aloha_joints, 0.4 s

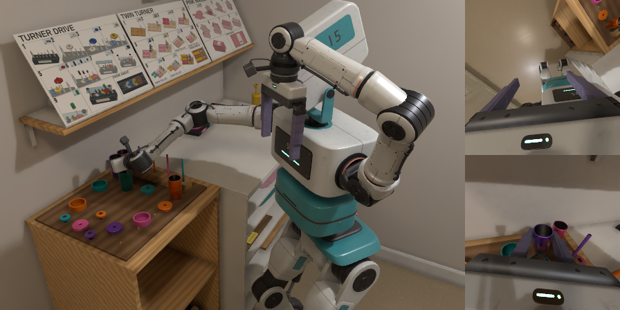R joints 87 44 -104 75 29 -99 -68, 601 -542 100, 22 -89 -39, -97 -24 0, 49. L joints 162 29 -108 91 -27 109 -117, 275 132 425, 0 0 -100, 0 -100 0, 128. Torso joints 319. Base. Camera 755 893 876, -37 -80 -48, -91 42 0
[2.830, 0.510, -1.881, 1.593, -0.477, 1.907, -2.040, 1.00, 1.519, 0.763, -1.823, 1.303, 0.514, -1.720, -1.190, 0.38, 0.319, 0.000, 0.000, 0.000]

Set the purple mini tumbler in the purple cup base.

[2.830, 0.510, -1.881, 1.593, -0.477, 1.907, -2.040, 1.00, 1.671, 1.010, -1.809, 1.648, 0.461, -1.757, -1.324, 0.30, 0.319, 0.000, 0.000, 0.000]
